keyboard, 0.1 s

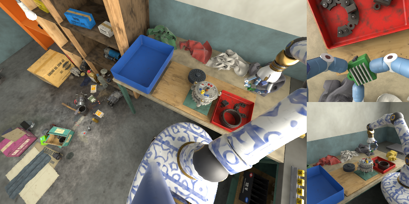R 568 580 346, 0 99 -13, -27 12 96, 36, tips 0 -24 134, 23 13 132, -23 14 133. Base. Camera 711, 0 92 40, 100 0 0

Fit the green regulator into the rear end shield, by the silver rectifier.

> a21 r6 s4 i1 e10 x15
